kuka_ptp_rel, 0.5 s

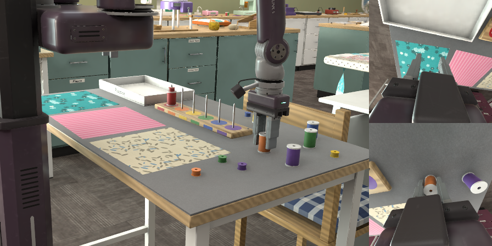R joints 25 43 48 82 -2 7 -22, 362 -331 26, 0 0 -100, -2 -100 0, 31. L joints 35 23 34 111 0 12 -35, 312 362 160, 0 0 -100, -1 -100 0, 46. Torso joints 811. Base. Camera -456 -1074 378, 58 76 -28, 80 -60 3

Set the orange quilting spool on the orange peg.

R: PTP_REL {A1 0.03, A2 -6.06, A3 -0.44, A4 4.50, A5 0.42, A6 1.97, A7 -0.46}
R: GRIP(28.0)
L: PTP_REL {A1 0.06, A2 -0.04, A3 0.02, A4 0.05, A5 0.06, A6 -0.05, A7 -0.12}
